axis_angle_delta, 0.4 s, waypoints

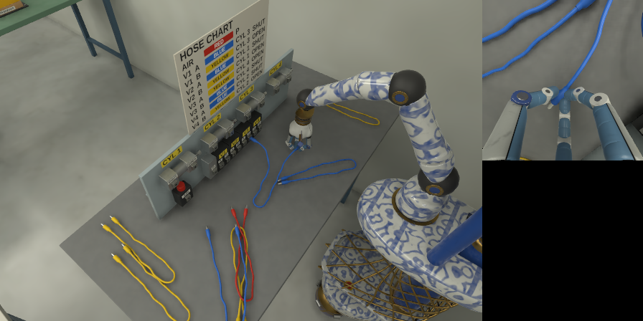R 536 30 51, 0 0 -100, 100 -1 0, 7, tips 0 -15 146, 7 7 144, -5 7 142. Base. Camera 189 832 1042, 38 -48 -79, -78 -62 0

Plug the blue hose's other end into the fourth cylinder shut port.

position: 0.8 -3.2 9.9; rotation: 0.00 -0.09 1.00 15.9; gripper: 0.0; thumb: 0.0 1.8 -1.0; index: -1.5 -1.2 -1.2; middle: 1.1 -1.1 -0.9
base: 0.0 0.0 0.0
